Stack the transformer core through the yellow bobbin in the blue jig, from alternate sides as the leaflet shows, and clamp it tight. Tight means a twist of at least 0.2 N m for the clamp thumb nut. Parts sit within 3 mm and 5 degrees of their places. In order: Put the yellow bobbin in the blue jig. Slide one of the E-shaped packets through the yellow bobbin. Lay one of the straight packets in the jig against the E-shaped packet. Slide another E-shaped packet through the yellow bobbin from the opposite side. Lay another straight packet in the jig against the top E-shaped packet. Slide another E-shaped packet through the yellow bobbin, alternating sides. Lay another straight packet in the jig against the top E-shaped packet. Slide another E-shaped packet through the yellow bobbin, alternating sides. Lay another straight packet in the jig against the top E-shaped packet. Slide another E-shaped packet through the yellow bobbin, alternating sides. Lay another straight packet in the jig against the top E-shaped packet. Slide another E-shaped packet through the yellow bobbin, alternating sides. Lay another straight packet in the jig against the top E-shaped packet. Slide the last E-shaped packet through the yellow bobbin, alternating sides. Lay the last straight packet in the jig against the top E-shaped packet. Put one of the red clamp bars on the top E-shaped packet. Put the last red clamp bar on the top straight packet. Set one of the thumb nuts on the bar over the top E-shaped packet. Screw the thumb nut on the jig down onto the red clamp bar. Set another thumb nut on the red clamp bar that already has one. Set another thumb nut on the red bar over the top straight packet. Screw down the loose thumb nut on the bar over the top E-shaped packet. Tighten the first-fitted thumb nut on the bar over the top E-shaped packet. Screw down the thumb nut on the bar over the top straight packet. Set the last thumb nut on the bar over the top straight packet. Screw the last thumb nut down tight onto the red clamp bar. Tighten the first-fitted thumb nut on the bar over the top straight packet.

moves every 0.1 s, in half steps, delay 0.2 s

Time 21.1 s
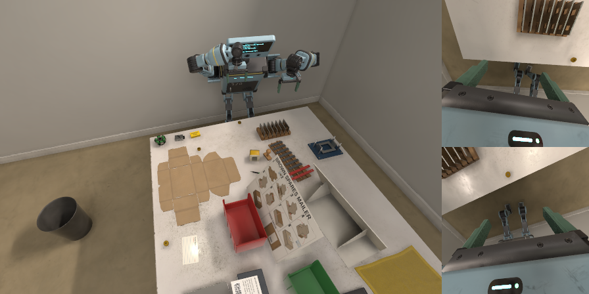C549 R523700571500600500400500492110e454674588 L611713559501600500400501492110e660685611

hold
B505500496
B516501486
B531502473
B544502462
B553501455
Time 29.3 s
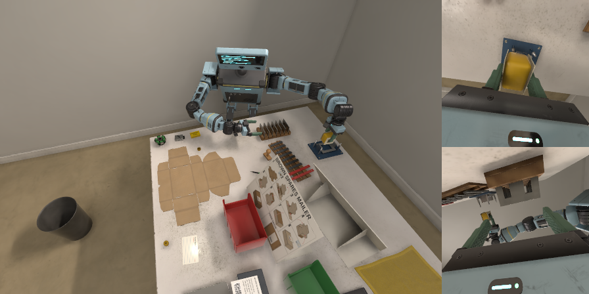C549 R559754513596521519481500598110e446740550 L662739472499600502479498598047e654705545

L508506502
hold
hold
hold
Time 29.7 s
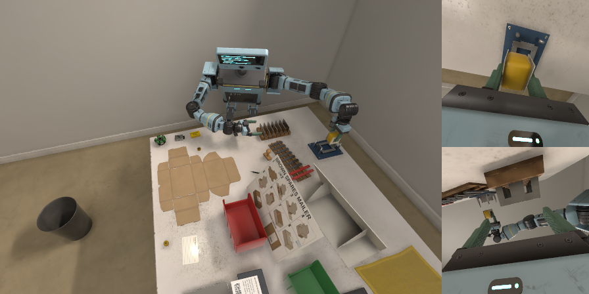C549 R559754513596521519481500598110e446740550 L669741474500600500477500597047e657706547

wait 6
L498496502
hold
hold
hold
R502504502 L500502504
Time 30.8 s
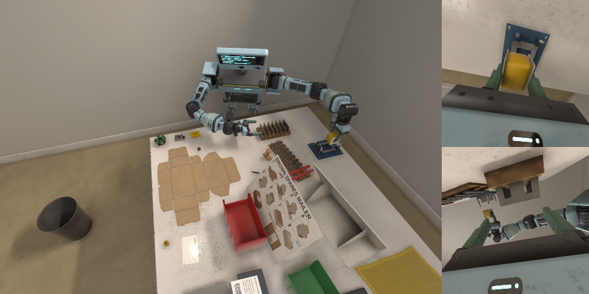C549 R559754513596521519481500598110e446740550 L669741474500600500477500597047e657706547

R508508506500498498500 L500508506
R513516513500496498500 L499518510e515504513
R519524515500496498500 L499528514e523512523
R523528517500496498500 L501536520e527516523
R525524517500496498494 L503542522e527516523
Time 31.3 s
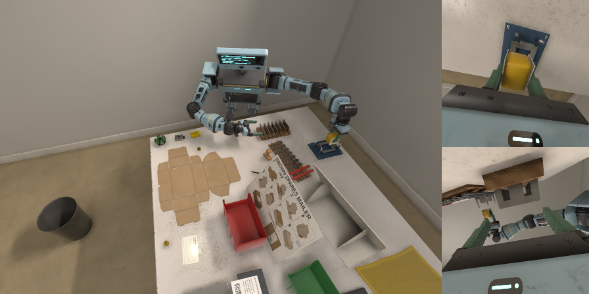C549 R561756514596520520479500598110e447742550 L669744475500600500477500597047e659707549

R521518515 L501538520
R518506509 L499530516
R512506505 L499520512
L502512508
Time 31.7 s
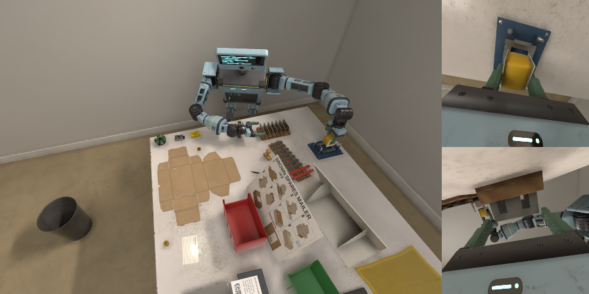C549 R566761518596519523477500597104e451746550 L669753479500600500477500597047e665711555

R502500500
L500498500
R500500502500498500478
hold
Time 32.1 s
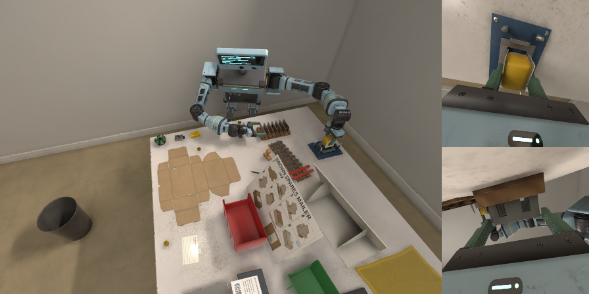C549 R568762518596519523477500597104e452746550 L669757481500600500477500597047e667713557

hold
hold
hold
hold
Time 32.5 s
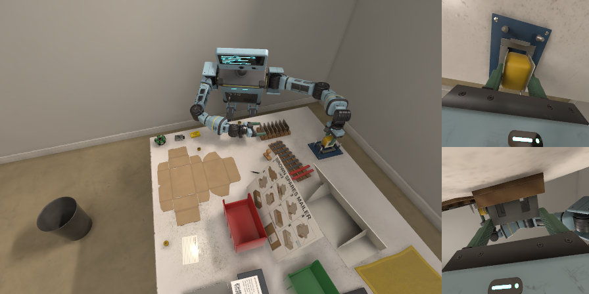C549 R568762518595519524476500597096e453746550 L669757481500600500477500597047e667713557

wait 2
R500498500
R500496500
R500490500
R500476500
R498464500
R496450502
R494438502
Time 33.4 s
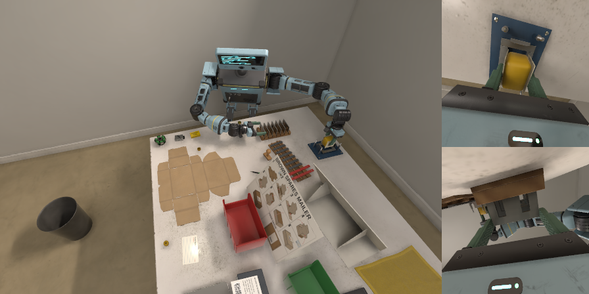C549 R568760518595519523476500597096e452745549 L669757481500600500477500597047e667713557

R490422499e488448493
R490410499e490442493
R492404500e494440494
R496412500e494448498
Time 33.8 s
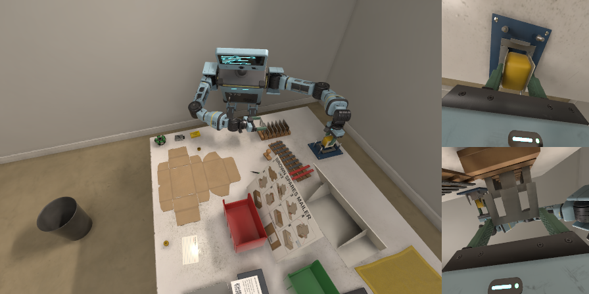C549 R567747518595519523476500597095e450737548 L669757481500600500477500597047e667713557

R500434502e502462496
R502458502e502476498
R500480502
hold
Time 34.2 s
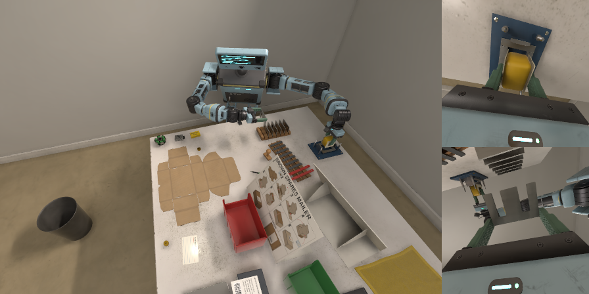C549 R566728518595519523476500597095e449725547 L669757481500600500477500597047e667713557

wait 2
R500498500
hold
L500500500498500498500
L500506500498500496500
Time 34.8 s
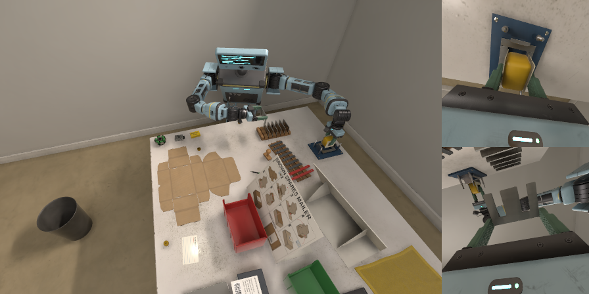C549 R566726518595519523476500597096e449724547 L669757481500600500477500597047e667713557

L502512500496500494500
L502514500494502492500
L502512500494502492500
L500508500496500494500
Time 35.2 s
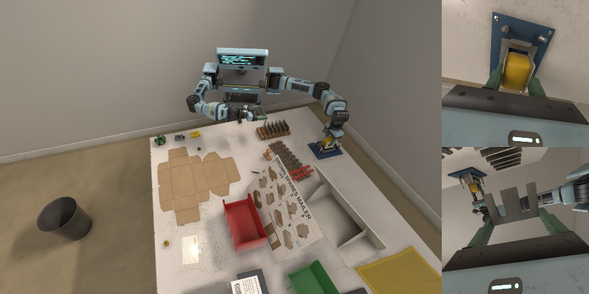C549 R566726518595519523476500597096e449724547 L670760481504600497477503597047e667714558

L500508500
L498508502
L496502504
L496498504
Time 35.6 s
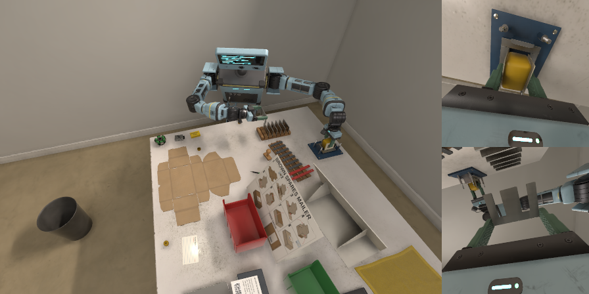C549 R566726518595519523476500597096e449724547 L670762481508600495477506597047e669715560

L496498504
L496498502502500502500
L496498502504500506500
L498502502505502510500
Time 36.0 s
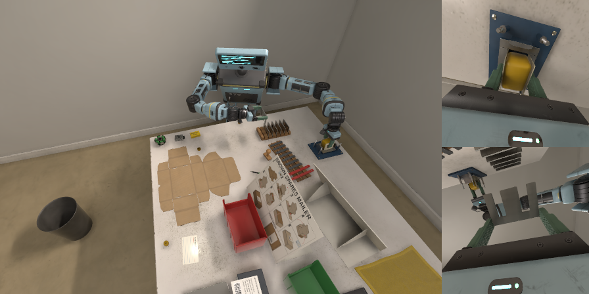C549 R566726518595519523476500597096e449724547 L669763481508600495477507597047e669715560

L500504500507502510500
L502506500507500510500
hold
hold
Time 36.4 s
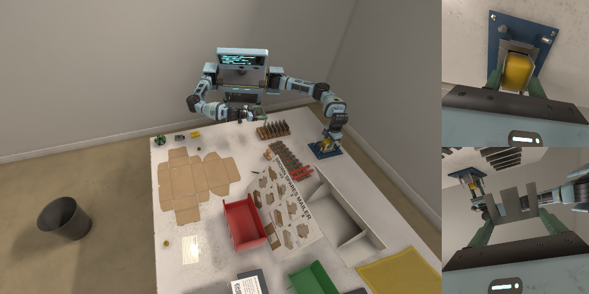C549 R566726518595519523476500597096e449724547 L670764481501600499477501597047e668715558

hold
R500486500 L500498502
R500470500 L500500502
R500444500500498500500 L500504502
